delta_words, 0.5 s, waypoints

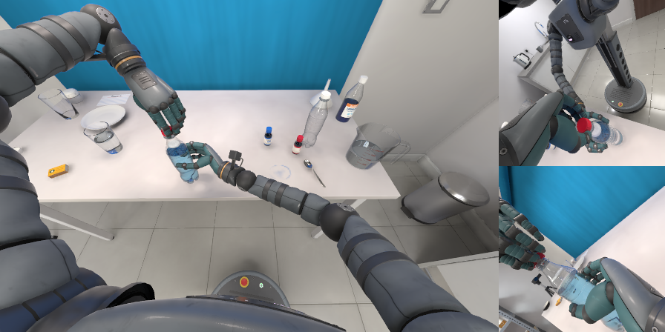R -215 402 340, -99 0 -13, -13 -3 99, 48, tips 16 15 124, 21 79 125, 4 79 125, -12 78 121, -27 76 109. L -219 289 338, 1 100 0, -76 0 65, 25, tips 15 -27 124, 21 -66 125, 4 -66 125, -12 -60 122, -28 -63 109. Camera 529, 0 80 60, 100 0 0

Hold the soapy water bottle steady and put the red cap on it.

R down 2 tipaway 0 close 14t498527494i499487498m500492498r500496499l500500500 L right 1 down 3 ccw 43 open 11t500507500i500493500m500494500r500490500l500490500
